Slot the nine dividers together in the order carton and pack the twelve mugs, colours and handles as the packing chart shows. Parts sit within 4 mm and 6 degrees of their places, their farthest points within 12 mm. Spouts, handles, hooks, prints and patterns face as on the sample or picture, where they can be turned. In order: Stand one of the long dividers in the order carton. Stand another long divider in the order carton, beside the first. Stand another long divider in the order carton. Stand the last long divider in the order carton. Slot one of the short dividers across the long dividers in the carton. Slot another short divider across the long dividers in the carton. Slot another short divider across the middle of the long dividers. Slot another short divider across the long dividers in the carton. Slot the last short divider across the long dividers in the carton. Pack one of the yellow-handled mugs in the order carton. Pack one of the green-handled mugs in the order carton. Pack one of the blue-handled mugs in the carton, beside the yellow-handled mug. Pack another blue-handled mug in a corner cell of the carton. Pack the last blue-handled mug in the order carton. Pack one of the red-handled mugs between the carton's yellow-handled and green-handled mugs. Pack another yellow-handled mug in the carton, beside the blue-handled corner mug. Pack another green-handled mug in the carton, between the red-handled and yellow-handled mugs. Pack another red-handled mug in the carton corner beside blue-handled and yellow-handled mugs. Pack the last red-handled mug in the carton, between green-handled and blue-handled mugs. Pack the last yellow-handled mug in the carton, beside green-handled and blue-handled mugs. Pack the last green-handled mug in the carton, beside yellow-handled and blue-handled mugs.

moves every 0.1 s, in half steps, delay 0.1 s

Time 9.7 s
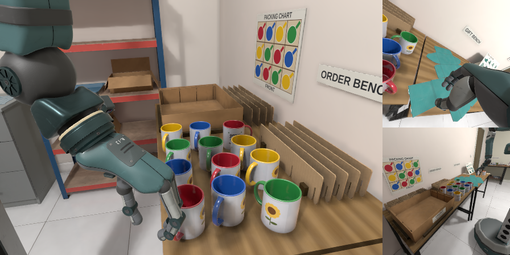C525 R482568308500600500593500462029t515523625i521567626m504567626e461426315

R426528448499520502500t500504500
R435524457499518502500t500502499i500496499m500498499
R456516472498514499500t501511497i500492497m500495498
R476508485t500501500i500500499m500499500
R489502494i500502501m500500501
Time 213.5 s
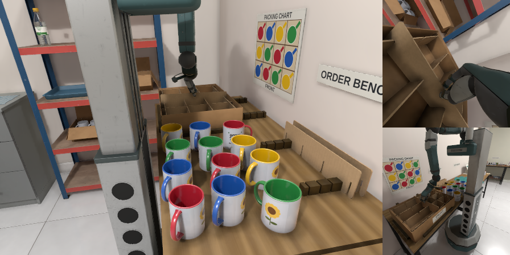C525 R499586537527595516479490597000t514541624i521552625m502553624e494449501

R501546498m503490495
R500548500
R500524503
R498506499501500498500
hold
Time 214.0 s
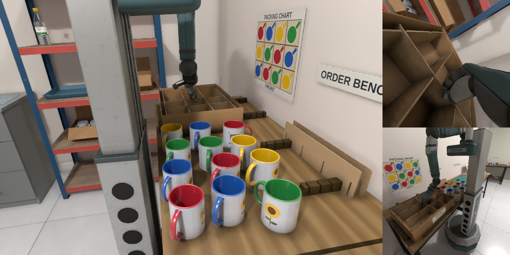C525 R499593537527595516479490597000t514541624i521552625m503553625e495456500

hold
Rt504528486i498481491m501491495
Rt501511496i499493497m501496498
R500504497t500499500i500501500m500501500
Rt500497500i500503500m500503500
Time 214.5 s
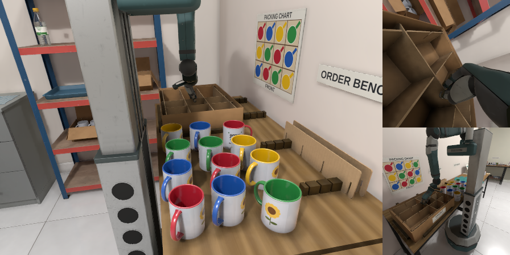C525 R499593537528595516479490597000t514540624i521554625m504554625e494456500

Rt500495500i500504500m499505500
Rt501493500i500507500m500507500
R498502499500500500500
hold
R500498500
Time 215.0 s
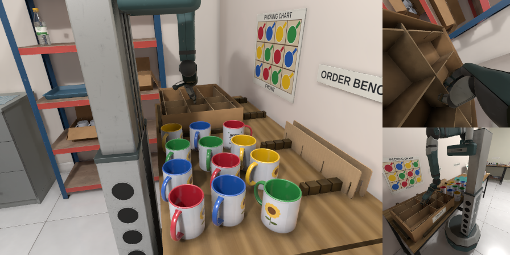C525 R499593537527595516479490597013t515533624i521561625m503561625e494457500

hold
hold
hold
Rm501500500
hold
R498500499
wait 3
R500488500
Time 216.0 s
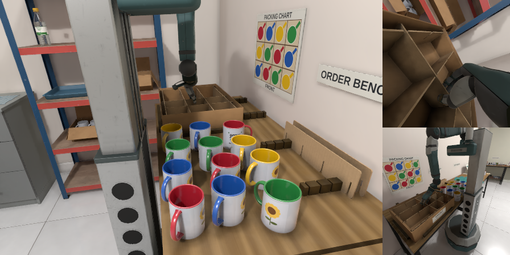C525 R499593537527595516479490597014t515532624i521562625m504562625e494457500

R500470500t500498500i500502500m500502500
R500444500
R504424498
R518436489500504500500
R537460477500510500500
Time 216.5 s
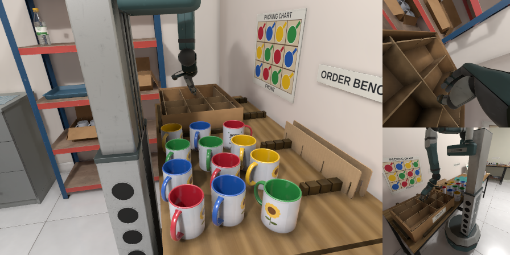C525 R500580537528595516479490597018t515531624i521563625m504564625e495445501

R560480460500516500500
R578492446500520500500
R583498435500524500500
R584498427500526500500
R579498424498526499500
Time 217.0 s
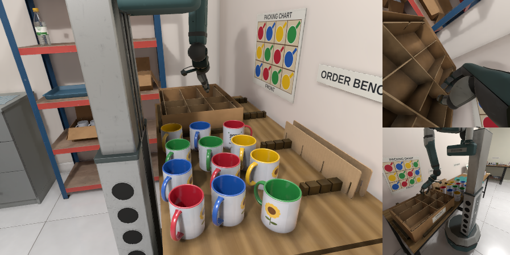C525 R518576523530595511497490599018t515530624i521563625m504564625e507440498

R573498422498524499500
R570498420500526500500
R564498418500526500500
R556498414498524499500
R550498412498524499500
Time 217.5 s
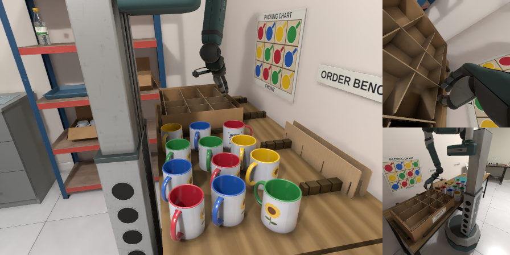C525 R536575502531595503521490597018t515530624i521563625m504564625e526441490

R544496413500526500500
R540496413500526500500
R534498411498526499500
R527498413498524499500
R521498421501522498500
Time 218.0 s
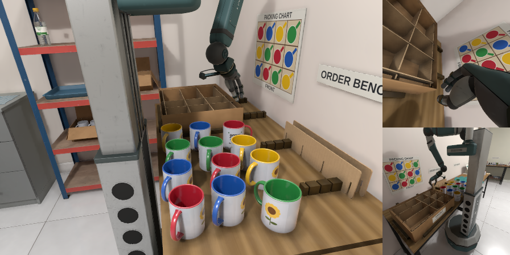C525 R547575476531595494545491589018t515530624i521563625m504564625e545444475

R514498431501520498500
R507498453500514500500
R503500475
R503500490498502499500
hold
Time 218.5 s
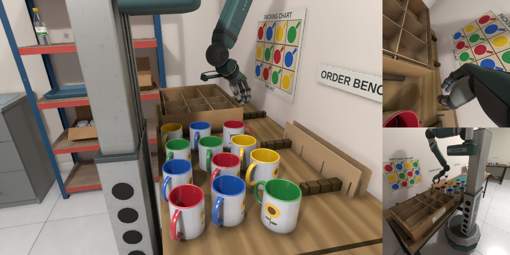C525 R549574465530595491554490583018t515530624i521563625m504564625e551447468

hold
hold
B498500500
B492500500
R500500500 B483500500
B473500500
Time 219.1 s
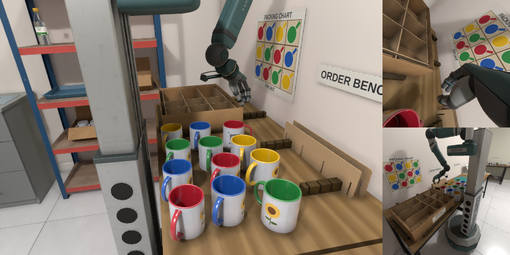C525 R547574465530595491554490583018t515530624i521563625m504564625e548447467

B465500500
B457500500
B450500501
B444500501
B440500500
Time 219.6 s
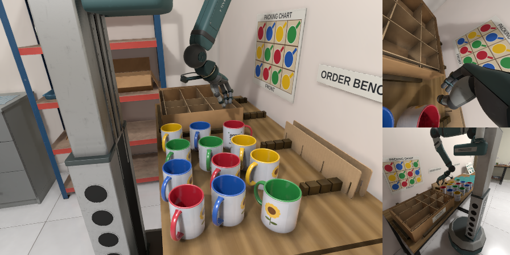C525 R528574463530595491554490583018t515530624i521563625m504564625e530447465

B436500500
B433500500
B431500501
B431500500
B432500500
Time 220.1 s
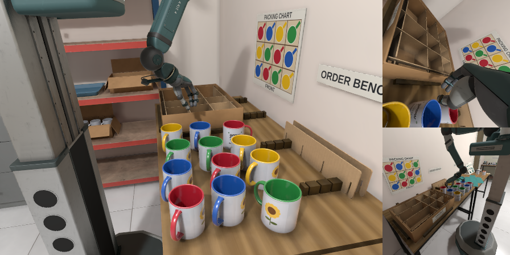C525 R488574459531595491554490583018t515530624i521563625m504564625e487447461

B434500500
B437500501
B442500501
B447500500
B454500500
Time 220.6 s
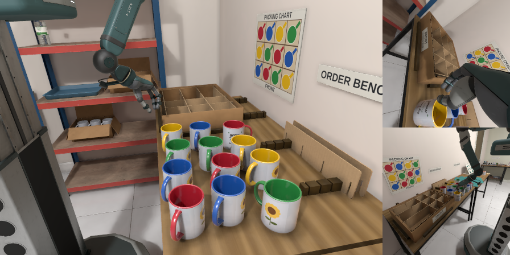C525 R456574456531595491554490584018t515530624i521563625m504564625e459447459

B461500500
B470500500
B478500500
B487500500
B496500501
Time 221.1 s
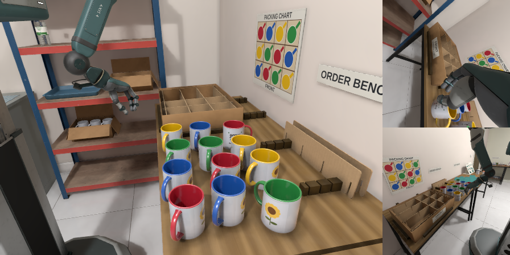C525 R437574455531595491554490584018t515530624i521563625m504564625e440447457

B507500504
B516500508
B526500514
B534500519
B543501524
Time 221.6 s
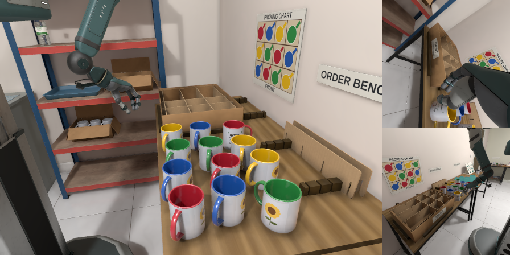C525 R442574458531595492552490585018t515530624i521563625m504564625e447447461

B550501529
B556502531
B561502534
B565502535
B568502536
